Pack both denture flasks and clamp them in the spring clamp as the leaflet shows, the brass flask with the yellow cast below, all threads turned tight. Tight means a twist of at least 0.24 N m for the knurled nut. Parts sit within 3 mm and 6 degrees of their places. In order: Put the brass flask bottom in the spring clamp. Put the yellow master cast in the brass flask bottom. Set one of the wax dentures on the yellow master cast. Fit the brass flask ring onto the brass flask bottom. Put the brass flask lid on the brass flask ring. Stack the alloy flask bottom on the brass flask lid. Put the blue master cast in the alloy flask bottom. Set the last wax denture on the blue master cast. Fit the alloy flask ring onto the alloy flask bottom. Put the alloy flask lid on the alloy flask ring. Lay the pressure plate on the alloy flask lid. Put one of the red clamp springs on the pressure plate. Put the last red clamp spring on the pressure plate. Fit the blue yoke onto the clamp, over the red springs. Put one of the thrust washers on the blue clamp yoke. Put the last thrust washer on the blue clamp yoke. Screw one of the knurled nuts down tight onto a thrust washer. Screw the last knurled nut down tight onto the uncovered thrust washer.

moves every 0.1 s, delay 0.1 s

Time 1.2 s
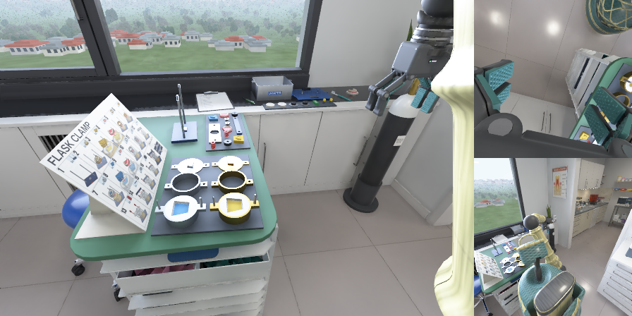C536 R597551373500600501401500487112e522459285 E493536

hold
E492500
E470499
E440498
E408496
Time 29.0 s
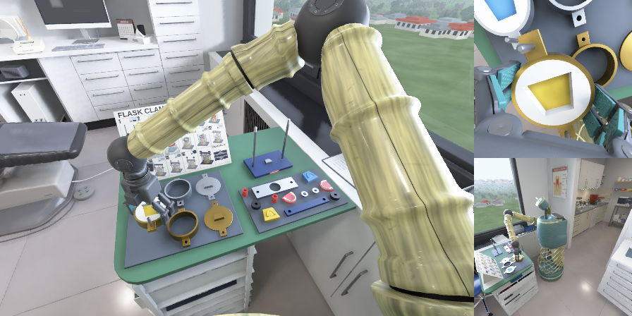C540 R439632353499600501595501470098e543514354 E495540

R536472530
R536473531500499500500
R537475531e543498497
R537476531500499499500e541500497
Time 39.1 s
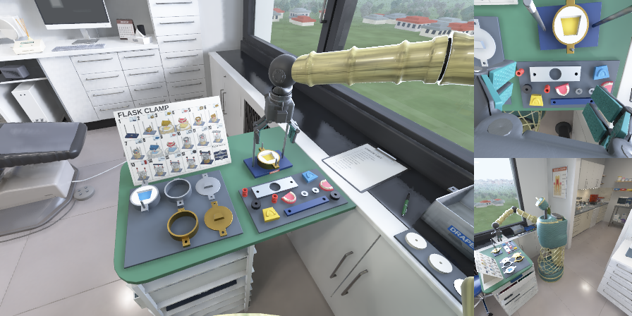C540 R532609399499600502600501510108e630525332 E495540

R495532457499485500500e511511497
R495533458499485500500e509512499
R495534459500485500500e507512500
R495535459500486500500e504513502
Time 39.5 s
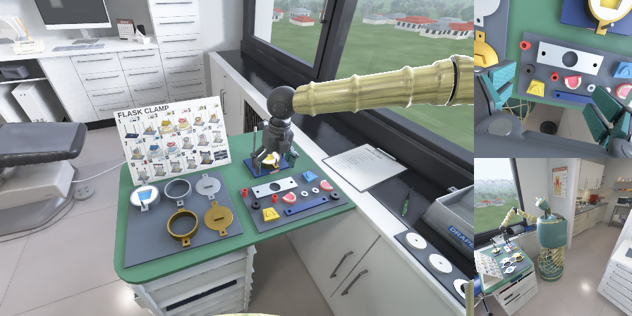C540 R530624380499600501595500533108e634530332 E495540

R496532463499490500500e503512503
R496530468499494500500e500511505
R497523477499497500500e501509504
R498514487
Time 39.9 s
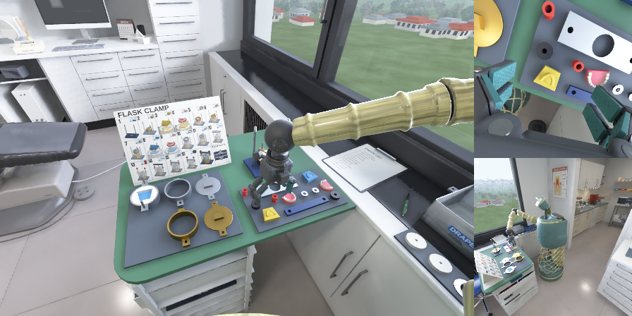C540 R528638365500600501589500545108e634534333 E495540

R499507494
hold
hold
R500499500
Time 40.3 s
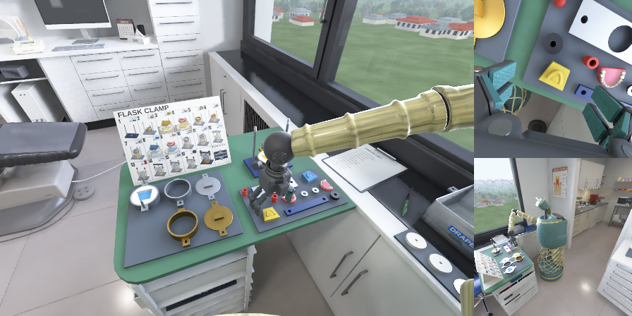C540 R528641363499600500589500545108e634535334 E495540

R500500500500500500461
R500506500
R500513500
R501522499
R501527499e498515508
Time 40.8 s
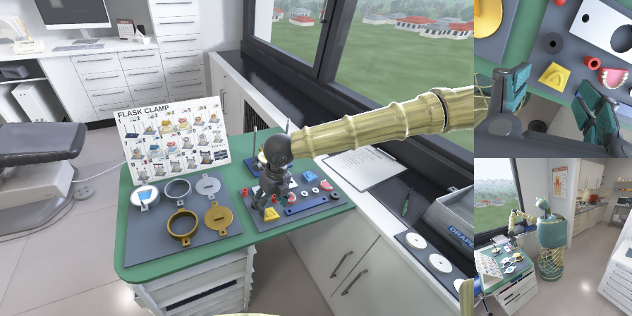C540 R528645363499600500589501545069e633537336 E495540

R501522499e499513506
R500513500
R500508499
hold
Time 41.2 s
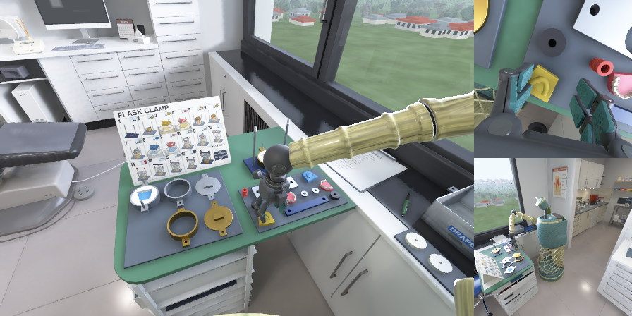C540 R528652363498600500589501545068e633540338 E495540

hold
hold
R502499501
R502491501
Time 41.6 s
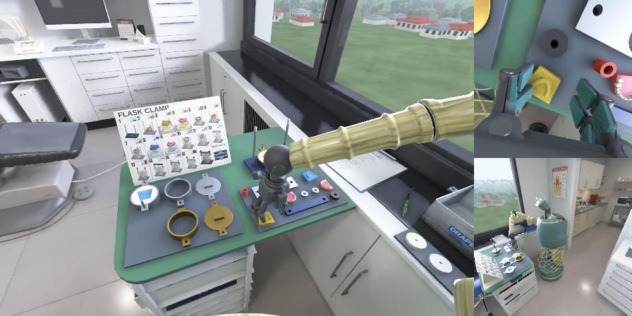C540 R528652362498600499589502545068e633540337 E495540

R501478500
R500467499e505485490
R499471499e504489492
R500482500e503492495
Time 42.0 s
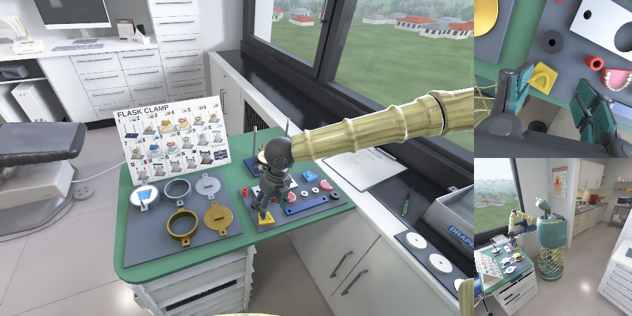C540 R528641362499600501589501545069e635535334 E495540

R499492501
R499497500
hold
hold
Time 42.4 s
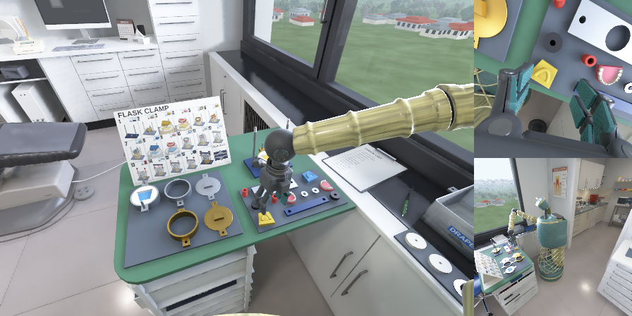C540 R528638362499600500589500545069e635534333 E495540

R497503497500501500500
R494507494500502500500
R492514492500505500500
R490520491500508500500
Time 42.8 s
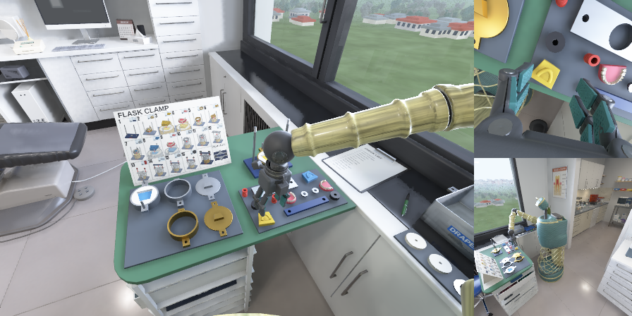C540 R527641361499600500590500543069e633534335 E495540

R492525492500507500500e488512513
R496527496500505500500e493514511
R499521498e496510507
R500512499e497506504
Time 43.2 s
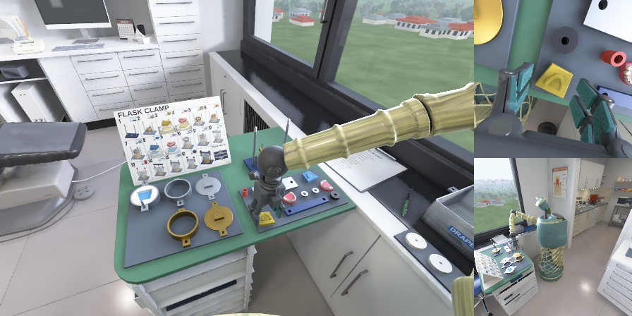C540 R524652358500600500594500534069e629539340 E495540

R500506500500500500500e499504502
Re501502500
hold
hold
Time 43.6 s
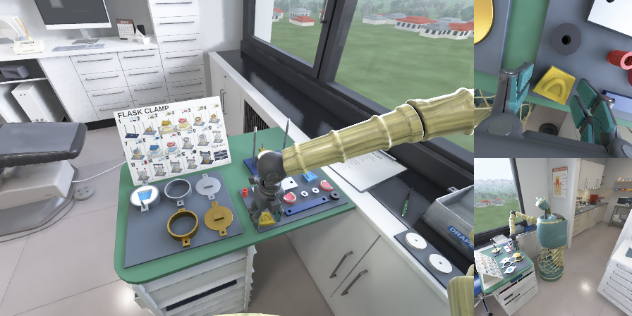C540 R524654358500600500594500534069e629540340 E495540

R499499499500500500479
hold
hold
hold
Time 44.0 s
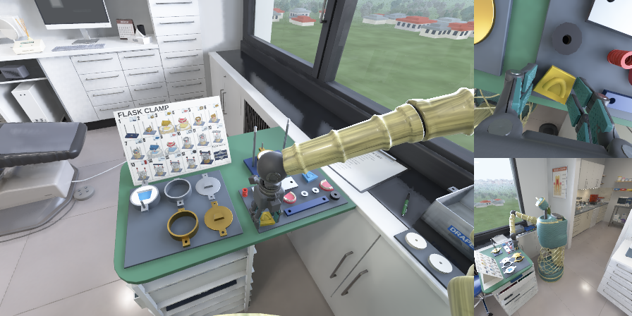C540 R524654358499600500594501534054e629540340 E495540

hold
hold
R500494500500500500490
R500486501
R500474506500504500500
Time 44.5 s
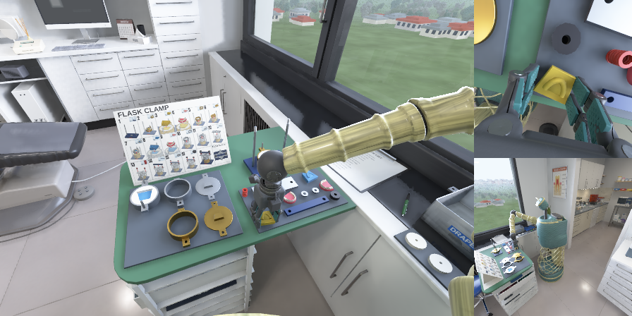C540 R524651358499600500594501534054e629538339 E495540

R501464511500511499500e507483489
R503461518500521499500e506484489
R504465524500529500500e503484490
R504468527500533500500e500484492
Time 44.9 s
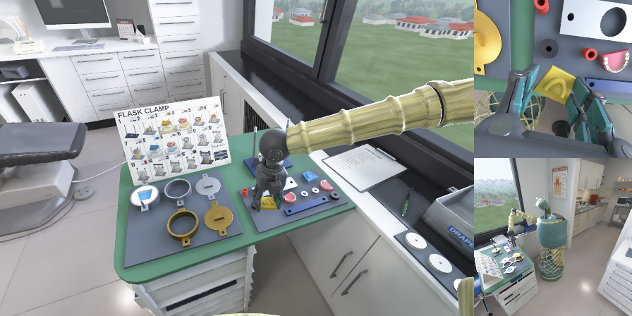C540 R525635366499600500600501505054e631531334 E495540

R504470528500534499500e498485494
R504471529500534500500e496485495
R504473531500534500500e494486497
R505474533500535500500e493486498
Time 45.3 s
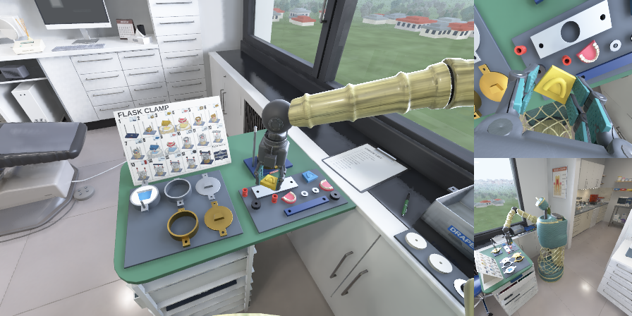C540 R528621381499600500585500447054e630524332 E495540

R505476533500534500500e492487499
R505477533500534499500e490487500
R505478535501535499500e488487501
R505480536501534500500e487488503
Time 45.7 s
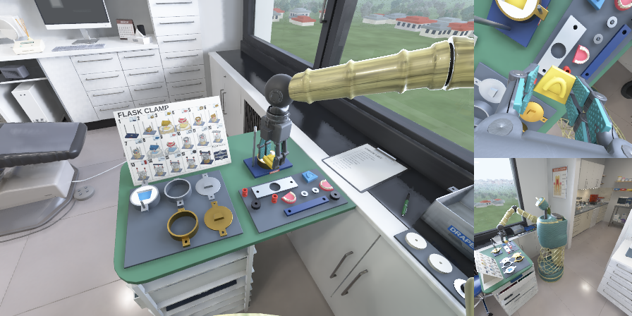C540 R530612394500600500552500414054e626519332 E495540

R505482536501534500500e486489504
R505486537500534500500e484491506
R505489539500534500500e482493508
R506493541501534499500e480494510
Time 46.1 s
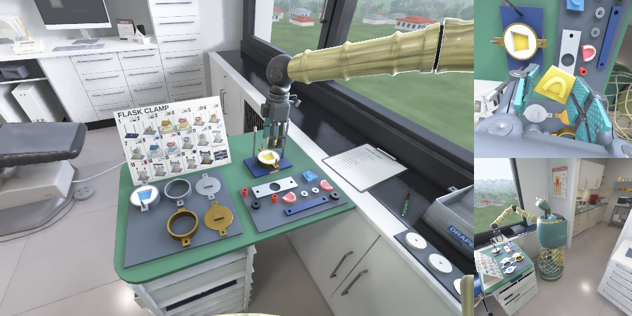C540 R532605411499600499501499400054e619515335 E495540

R506500540501534499500e479497512
R505509538501535500500e479502514
R505518534501534500500e479505515
R504528527501534500500e481508515
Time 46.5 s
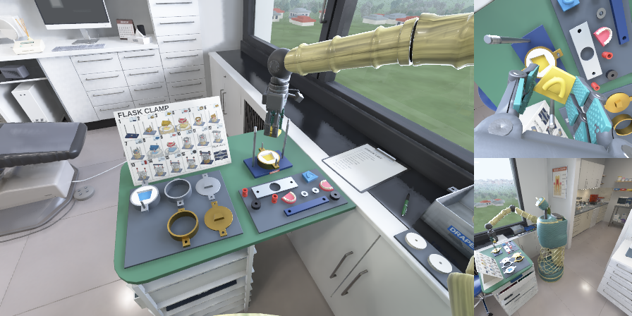C540 R535609428499600499450499414054e610516341 E495540

R503535521501533500500e484510514
R501542513501527500500e486513514
R500548507500520500500e488516514
R500548502500510500500e493519513
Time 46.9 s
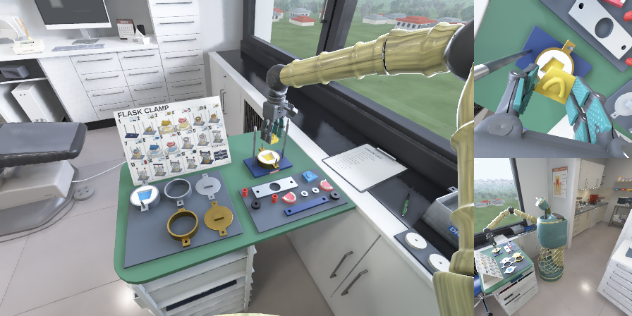C540 R536627435499600499419499442054e603521347 E495540

R500543500501503500500e497518510
R500531498e498514507
R499518498
R499507499
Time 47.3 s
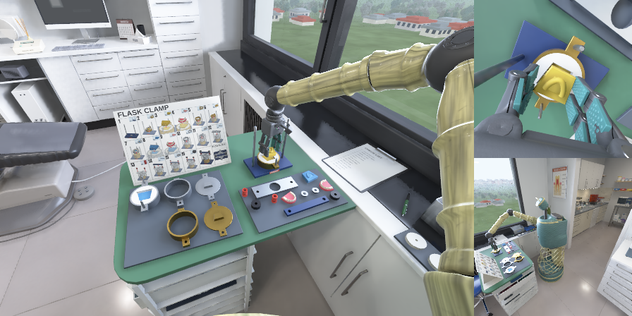C540 R536641435500600500417500444054e601527351 E495540

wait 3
R499500500
R498501500
R498503500
R499504500
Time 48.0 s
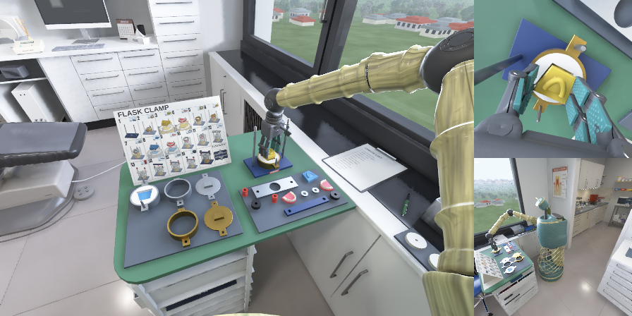C540 R536642435499600500417500444054e601528351 E495540

R500504500
R500504499
R500504499
R500504500
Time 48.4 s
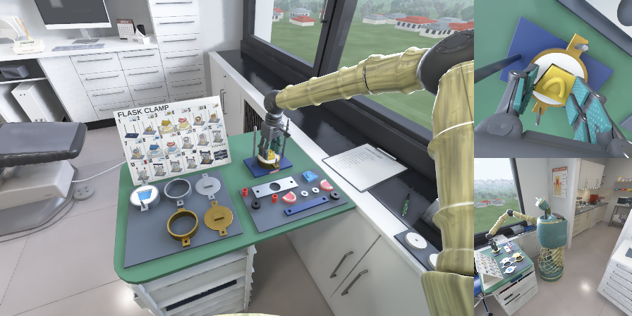C540 R535644435499600500417500444054e601529352 E495540

R500503500
R499502500
R499501499
hold
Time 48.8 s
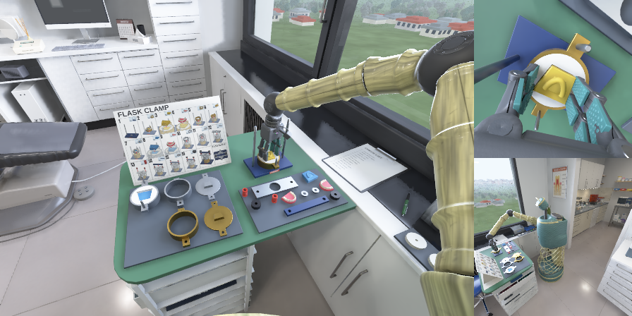C540 R535645435500600500417500444054e600529352 E495540

hold
R500501500500500500510
R500501500500500500509
hold
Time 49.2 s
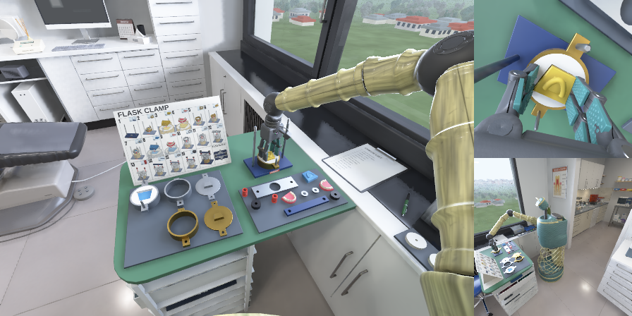C540 R535645435500600501417500444061e600529352 E495540

hold
hold
hold
R500493499
R500486499
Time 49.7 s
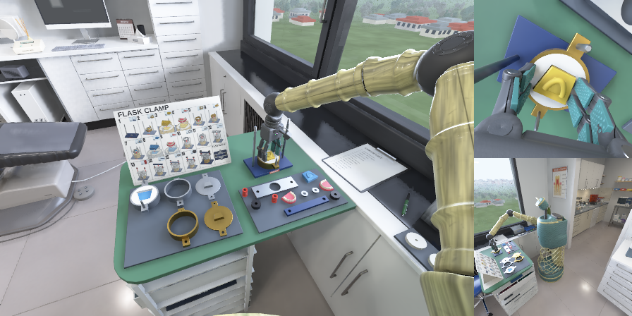C540 R536645435500600500417500444063e600529352 E495540

R500474498e505490494
R501466496
R503463488500499500500
R506466476499498500500
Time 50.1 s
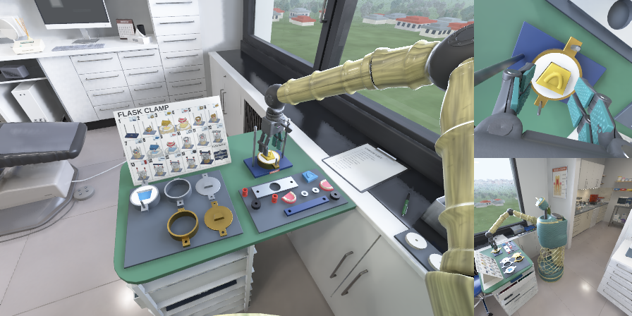C540 R536633433500600501417500444063e604522347 E495540

R510475466499498500500e525480477
R513486458500498500500e529483475
R514497454500498500500e529487475
R513504452499498500500e527490476
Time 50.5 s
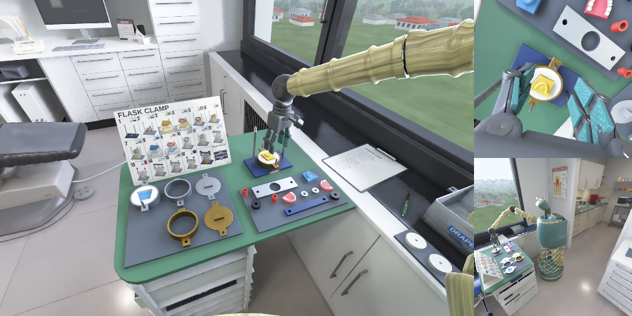C540 R541624417499600501419500441063e616514336 E495540

R512510453499498500500e525494479
R513514454499497500500e523497481
R513519455499497500500e521500484
R512523459499498500500e518503487
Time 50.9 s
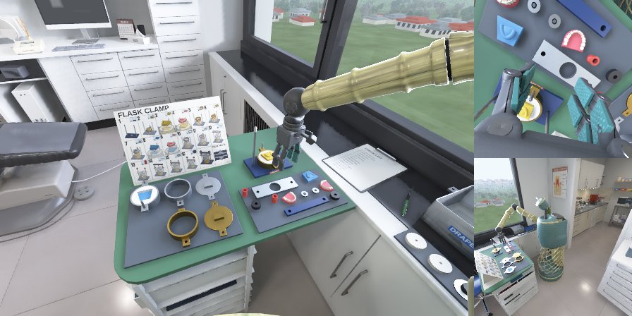C540 R547629397499600501421500438063e626512327 E495540

R510525465e514505492
R507525472499499500500e509507497
R504521482e504506501
R502514493e500505503
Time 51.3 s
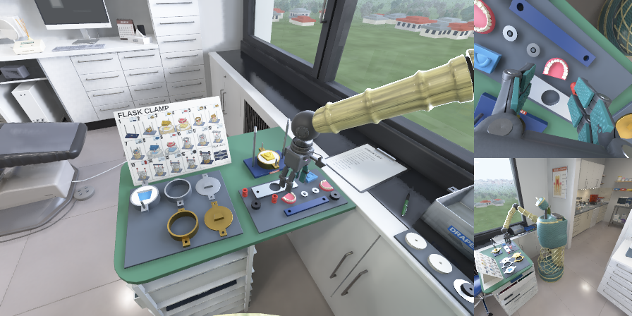C540 R551641382499600501423500437063e630514325 E495540

R500507498e500502502
Re500501501
hold
hold
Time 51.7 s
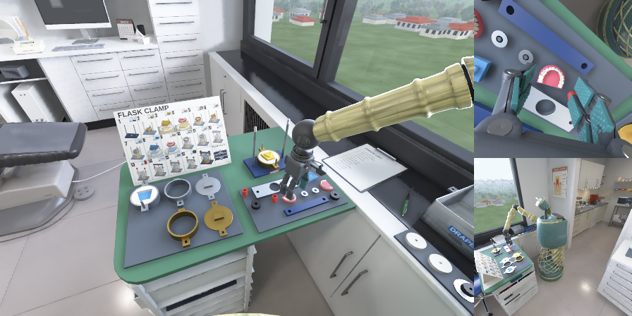C540 R551643382499600500423500437063e630515326 E495540

R499506500500500500496
R499514500
R500523500e494509511
R499527500e493512513
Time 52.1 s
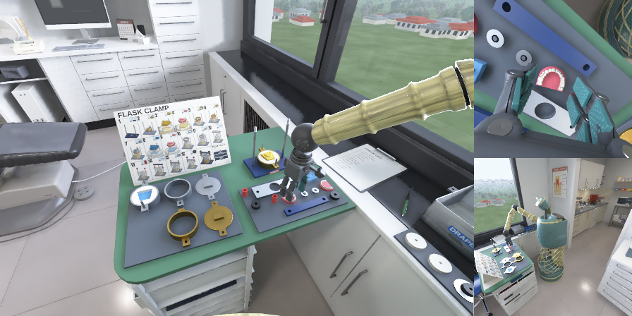C540 R551649382499600500422499437059e629517329 E495540

R499521500e495510510
R500512500e497506506
R500504500e499502502
Re500501501
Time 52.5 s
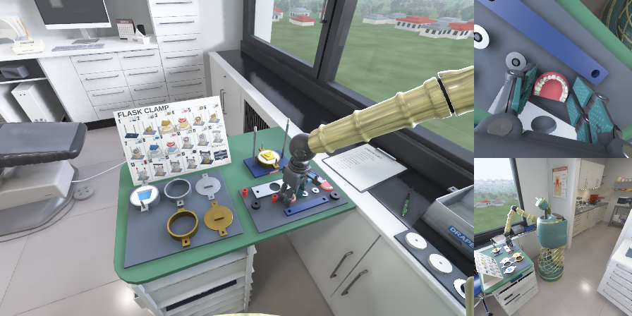C540 R551656382499600500423500437059e627520332 E495540

hold
hold
R500500500500500499491
hold
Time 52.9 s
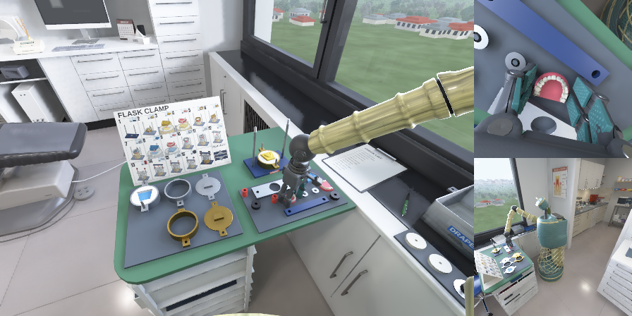C540 R551656382500600500423500437059e627520332 E495540

hold
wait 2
R499500499500500500496
hold
hold
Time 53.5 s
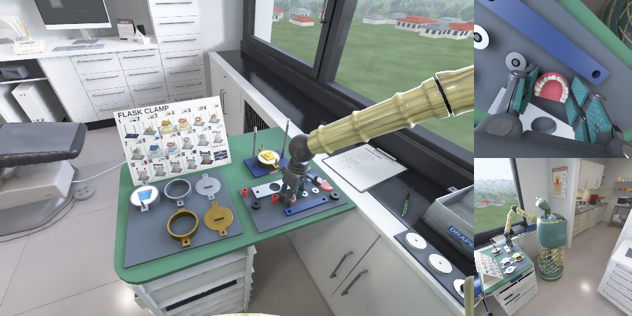C540 R551656382500600500423500437053e626520332 E495540

hold
R500493500
R500486500
R500476500e508492488
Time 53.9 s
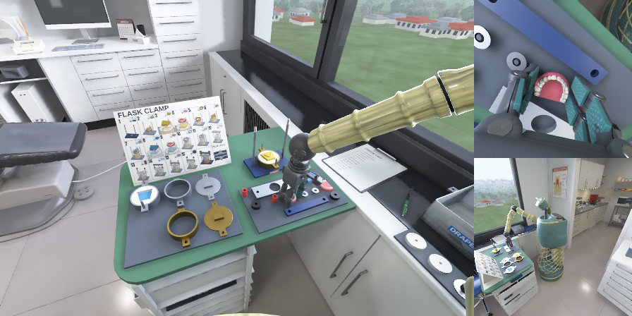C540 R551653382500600500423500437053e627518331 E495540

R499468501e509489485
R497467508500501500500e504488489
R494471518500502500500e497490496
R490476530500504500500e488494506
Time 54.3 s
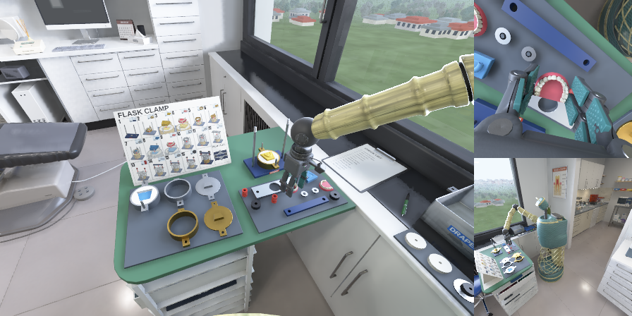C540 R550639386500600501421500438053e629514327 E495540

R487480540500507500500e481497513
R486484546500508500500e476500518
R486489547500508500500e474503521
R486492548501509500500e473506522
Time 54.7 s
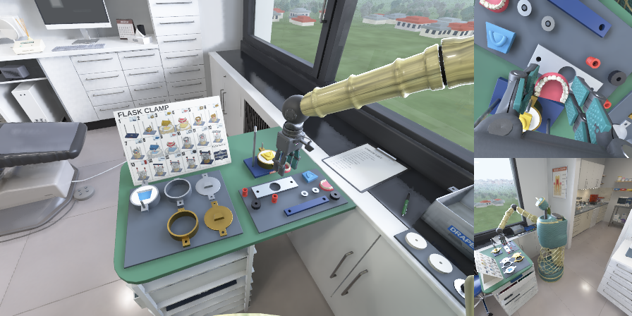C540 R544632405500600499415499447053e619513334 E495540

R485496548501509500500e472509523
R485501548501508500500e471512524
R486505546501507500500e471515524
R489512536501505500500e476516521
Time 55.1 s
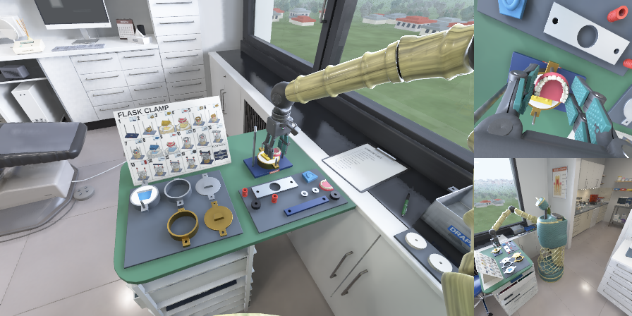C540 R538632426500600499409499458053e606519345 E495540

R492518525502503500500e483516516
R496518513e491512510
R499514503e497508505
R500507499
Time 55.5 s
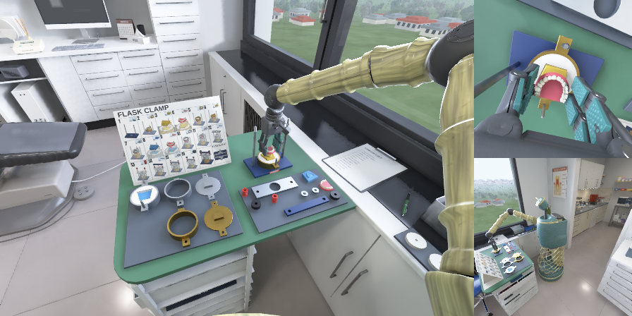C540 R535639433500600501408500461053e601524350 E495540

R500503499500500500500
hold
hold
hold
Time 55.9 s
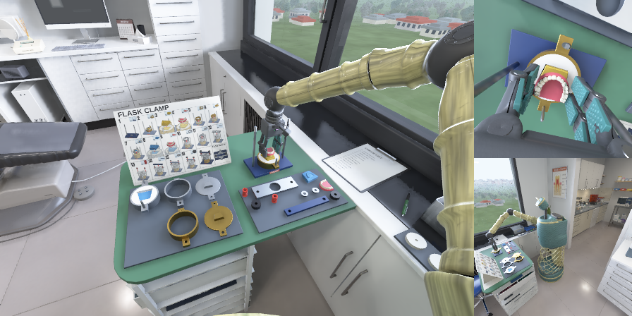C540 R535639433500600501408500461053e601525350 E495540

R500500499
R500502499500499500500
R500503499
R500504500
R500504500
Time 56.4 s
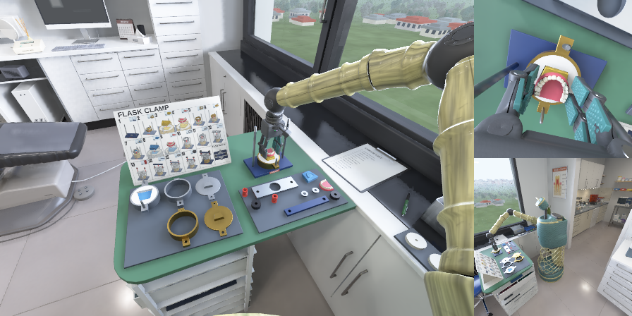C540 R536641433500600500408500460053e601525350 E495540

R499505500
R499504500
R500503500
R500502500
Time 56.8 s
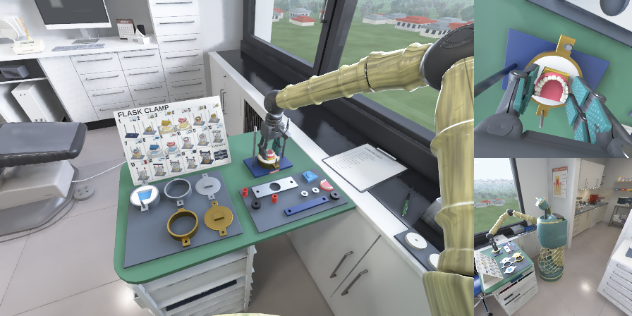C540 R535643433500600500408500460053e600526351 E495540

R500502499
hold
hold
hold
R499500500500500500526
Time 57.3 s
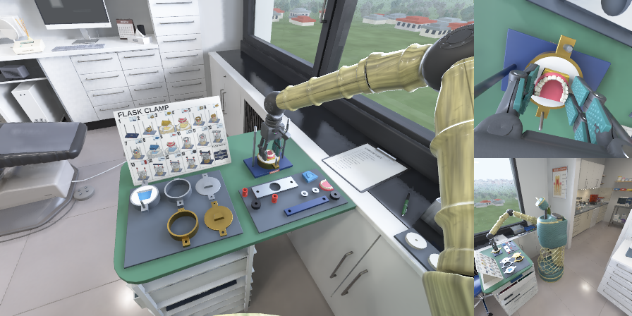C540 R536643433500600501408500460053e600526351 E495540

hold
hold
hold
R500499500
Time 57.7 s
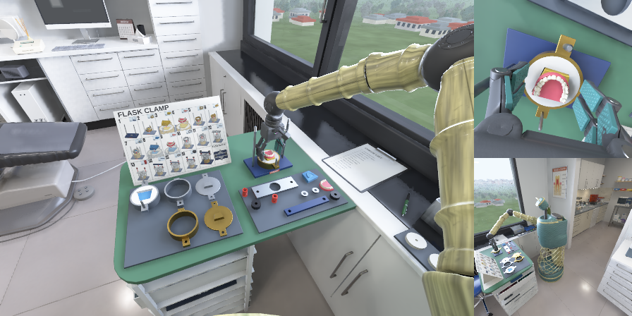C540 R535643433500600501408500460079e600526351 E495540

hold
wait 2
R500494500500500500509
R500485500
R500472499e504488493
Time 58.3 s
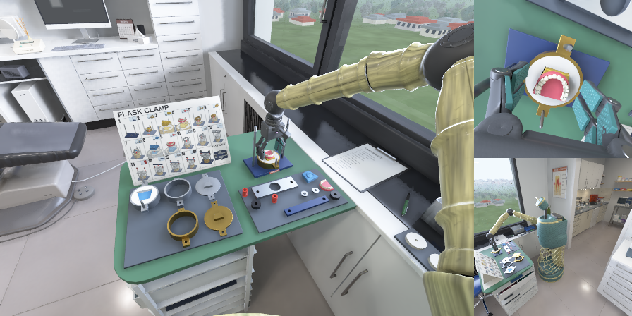C540 R536640433499600501408500460088e600525350 E495540

R499461499e505484490
R500453500e504480488
R500451500e503479488
R500448500e503479487
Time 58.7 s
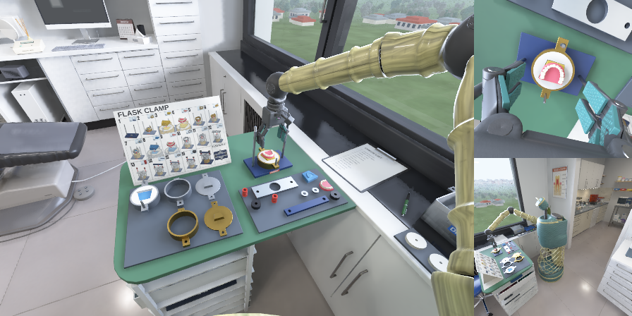C540 R536621433499600501408500460088e603517345 E495540

R499448499e502480487
R498452498e500482489
R496458496e499483490
R488469489500499499500e497485491
